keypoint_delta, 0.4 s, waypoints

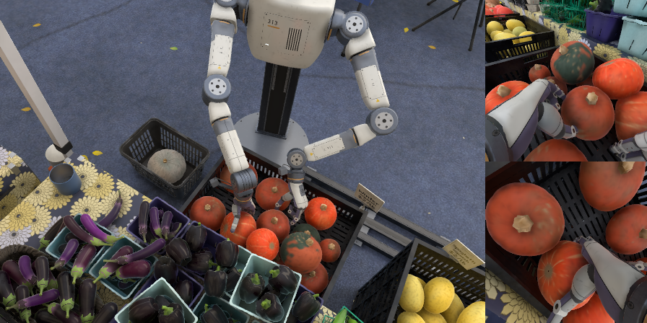R 37 1324 568, -11 65 -75, 18 76 63, 96, tips 15 -36 106, 20 129 108, 4 130 109, -12 131 105, -31 125 83. L 215 1318 615, -47 80 -37, -66 -4 75, 40, tips 13 -8 124, 15 -82 125, 6 -44 74, -10 -40 66, -21 -39 59. Base. Camera 2006, 4 84 54, 100 -5 0

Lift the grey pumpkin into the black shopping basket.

R499502501501499499501500497t500512510i501500500m500488510r500488510l503490511 L499501497509500489489498512t503492500i501508500m500500495r500500497l500499497 B500500500
